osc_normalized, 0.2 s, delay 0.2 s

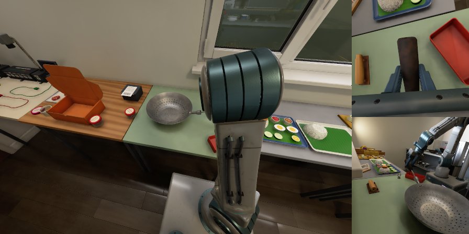R 517 0 150, 21 -42 -88, -97 1 -24, 31. Base. Camera 0 167 635, 64 14 -75, 21 -98 0

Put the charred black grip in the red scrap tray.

[-0.102, -0.088, -0.013, 0.060, 0.063, 0.098, 0.99, 0.000, 0.000, 0.000]
